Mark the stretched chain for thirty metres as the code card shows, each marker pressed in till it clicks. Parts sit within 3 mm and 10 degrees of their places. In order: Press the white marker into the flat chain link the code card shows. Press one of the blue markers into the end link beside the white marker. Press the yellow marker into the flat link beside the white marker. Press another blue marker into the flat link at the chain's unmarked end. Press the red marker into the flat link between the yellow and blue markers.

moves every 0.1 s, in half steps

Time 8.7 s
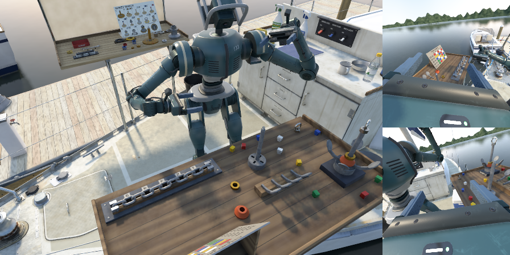C542 R502667484595509530531499405110e421690530 L587612506441506420425531558110e659672554

hold
B500502500
B501506501
B502513502
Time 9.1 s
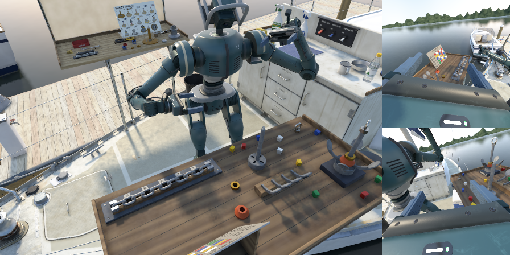C542 R504667484595509531531499405110e422690530 L589612507441506420425531558110e660672554

B504519503
B505525503
B505529504
B506533504
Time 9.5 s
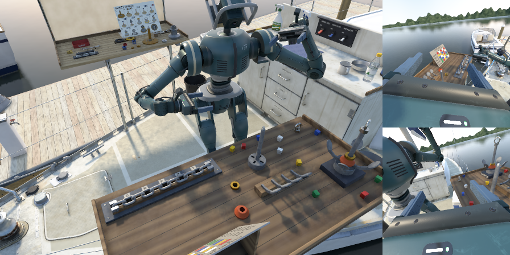C542 R516667485594509532532499405110e432690530 L601612508442506419424531557110e670672556

B506536504
B507537504
B506536505
B506534505
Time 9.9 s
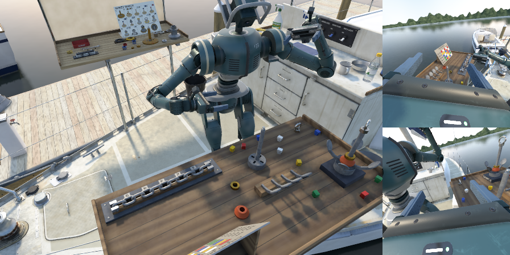C542 R533667486594509533533499406110e448690531 L617612511443506418423531556110e686672560

B505532505
B505529504
B504524503
B504518502
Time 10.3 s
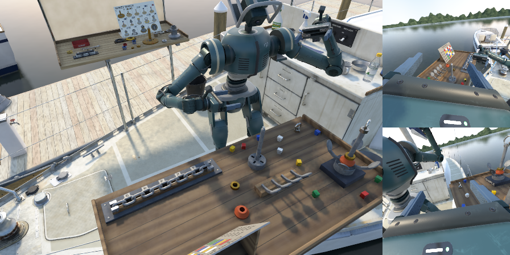C542 R545667488594509534534499406110e461690531 L630612513444506418423531555110e698672563

B503512501
hold
hold
hold
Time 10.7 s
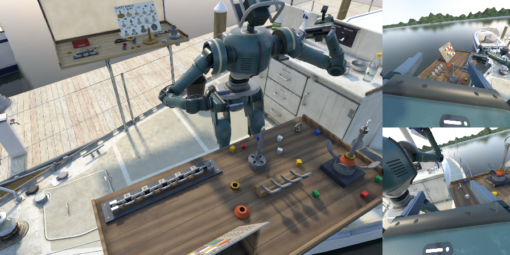C542 R547667488594509534534499406110e464690531 L632612513444506418423531555110e701672563

hold
hold
R512508501498498505460
R527518500496494513460
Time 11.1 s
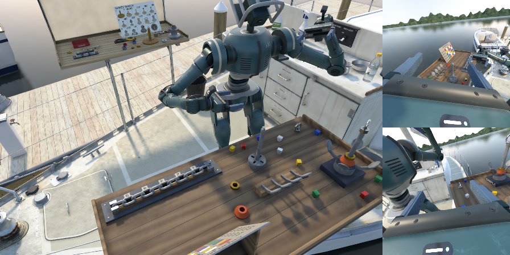C542 R549668488593512535535499406110e464690530 L631612513444506418423531555110e701672563

R554532499490490523460
R575544497486486530500
R587554498484486533500
R589556497484486533460
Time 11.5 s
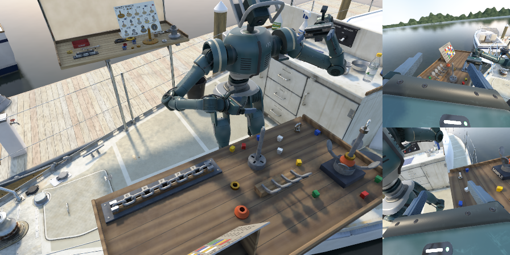C542 R565678487584535542545499410095e470687517 L632612513444506418423531555110e701672563

R590556496483486532460
R590558496481486533460
R590560496479486533465
R588560495479486533500
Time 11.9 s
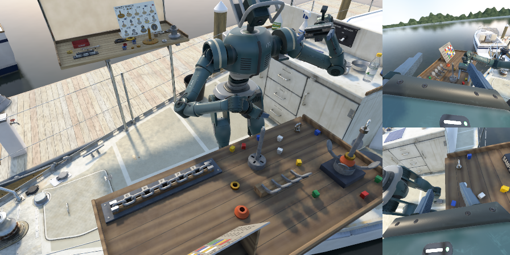C542 R583690486568558544554500416059e487689502 L632612513444506418423531555110e701672563

R587560493478486532500
R585562494477486530500
R582566493476486528500
R575568493476484528500
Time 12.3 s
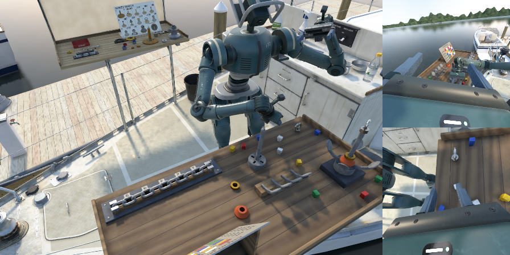C542 R601703485549578540563500422047e507688492 L632612513444506418423531555110e701672563

R563566492476484528500
R548562493475486526500
R529552494478488523500
R513540495481490516500
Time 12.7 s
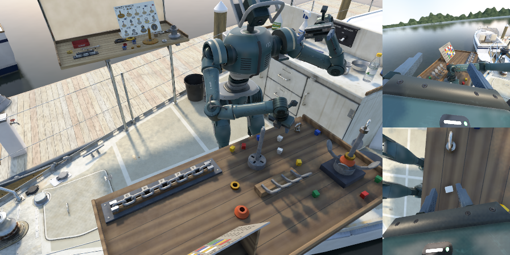C542 R610715483530591530571501429047e523685488 L632612513444506418423531555110e701672563

R505524497488494511500
R501512497494498505500
hold
hold
hold
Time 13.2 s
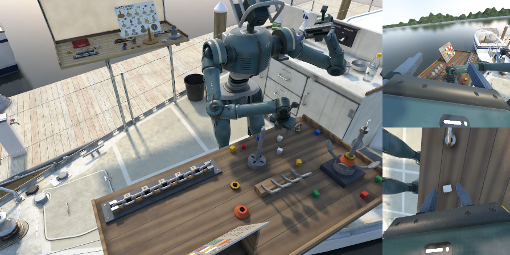C542 R610718483526593527572500431047e526684488 L632612513444506418423531555110e701672563

R498516501
R498532501
R500542500500502500500
R500540500500502500493
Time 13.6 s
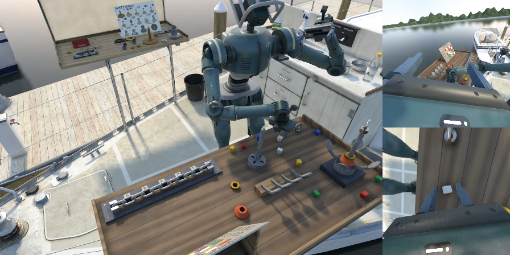C542 R610723483526593527572500430047e525686489 L632612513444506418423531555110e701672563

R500532500
R499522498
R500512500
hold
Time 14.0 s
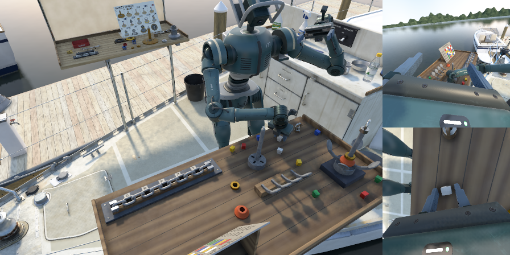C542 R610729483526593527571500430040e525688490 L632612513444506418423531555110e701672563

hold
R500500500500500500461
hold
hold
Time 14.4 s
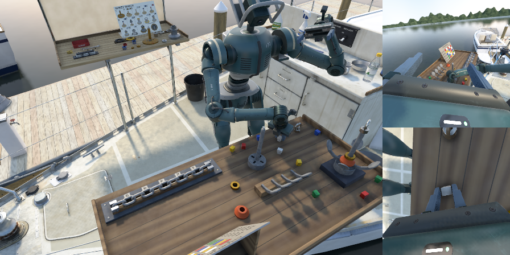C542 R610729483526593527571500430024e525688490 L632612513444506418423531555110e701672563

hold
hold
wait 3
R497488499500504500500 L503514496505502497460
R490472503500508500500 L509532491512504496460
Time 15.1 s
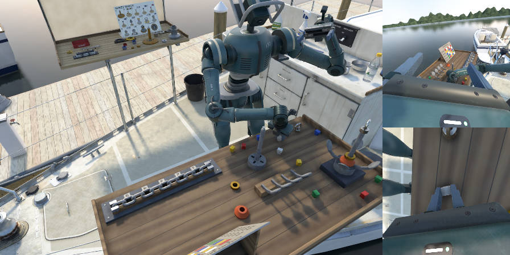C542 R610728483526593527571500429023e524688490 L632613513443508418423531556105e701672564

R467454506500514500500 L519562484519504493460
R444446509500520500500e440496502 L525590478526506489460
R423448508500522500500 L527604475528508485460
R411458506500522500500 L531608473530508484468
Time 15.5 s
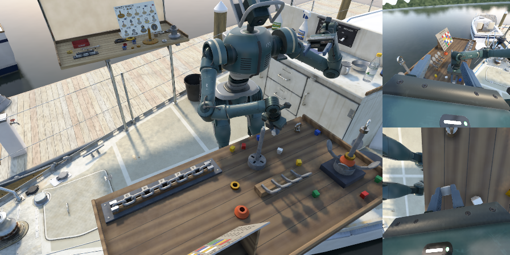C542 R599718484530593522561500421023e513687490 L636629508441525423428527564069e700680571

R405466495500522500500 L532608474530508484500e492534531
R403472487503522501500 L532608474527508483500
R404478476503522501500 L529608474527508483500
R406482466501522502500 L532610474528508481500
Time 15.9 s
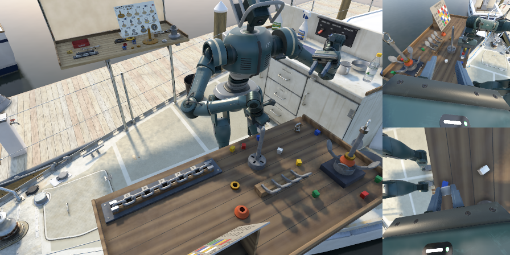C542 R579711482533593518547500412023e493683494 L643652503441546434435520573046e699686577

R411484454500522500500 L533608476528508481500
R417486444500522500500 L533608476527506482500
R422488432501522502500 L533608476526506480500
R429490424501522502500 L531608477525508478500e495508491
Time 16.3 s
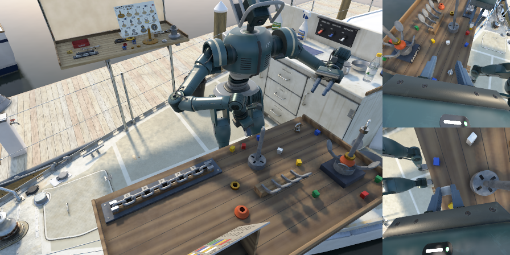C542 R561708471535593512532500405023e479677500 L650675498445566449442514580046e699687579

R437492418500522500500 L531606477525508478500e492508484
R446492413498522501500 L532606479525508478500e493506481
R457492414498522501500 L530606480525508478500e492506480
R469496424498522501500 L528606481524506476500e489508474
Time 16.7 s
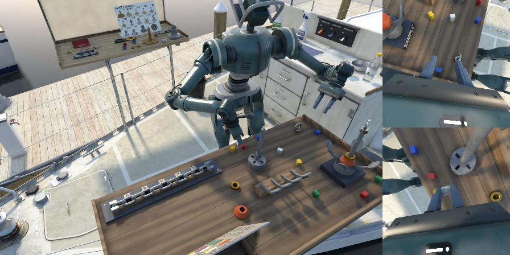C542 R550706454537593507517500401023e477674500 L656697493454581465448507585046e697689576

R480498440498518501500 L526596484522506477500e488506472
R488498459500514500500 L522584491521508476500e487506471
R495498478500510500500 L518564495518506479500
R499500489 L511544499514504484500
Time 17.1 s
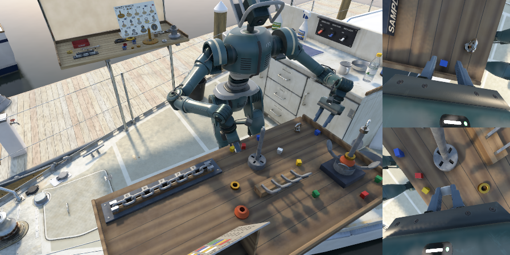C542 R547706444537593503506500400023e479673498 L661715491466592481454501589046e694690570

L504524500508504489500
R500500500 L500512500503502494500
hold
hold
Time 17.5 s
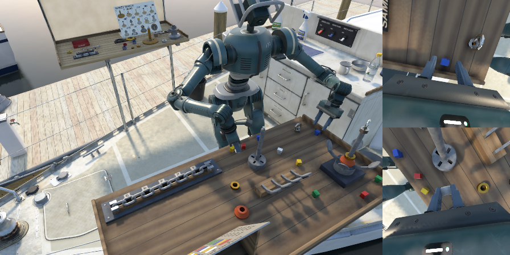C542 R547706444537593502506500400023e479673498 L661719491471594485455500589046e694690568

hold
L504514503500502500500
L506530503502506499500
L506540503
L504538503500504500493
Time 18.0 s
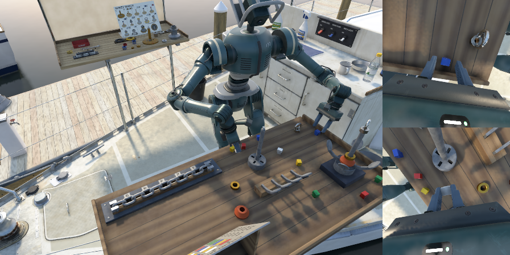C542 R547706444537593502506500400023e479673498 L662724491471595487457500590046e693691569

L501530502
L500520500
L500512500
hold
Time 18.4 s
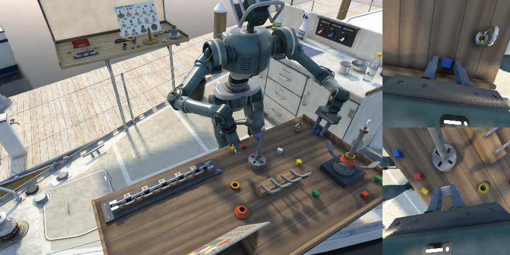C542 R547706444537593502506500400023e479673498 L662729491471595487458500591039e693692570

hold
L500500500500500500461
hold
hold
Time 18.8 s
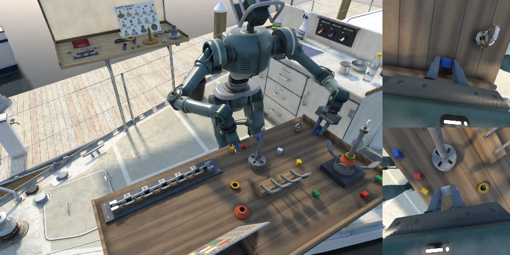C542 R547706444537593502506500400023e479673498 L662729491471595487458500591026e693693570

hold
hold
hold
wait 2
L500486500500504500500
